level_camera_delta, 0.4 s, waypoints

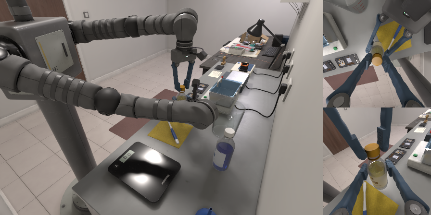R 85 404 658, -16 34 92, 98 0 18, 48. L 84 335 658, 0 100 0, -87 0 -49, 28. Camera 526, -1 56 83, 100 2 0

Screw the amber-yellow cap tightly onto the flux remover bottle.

R500499500500500500491 L500500500500539500490
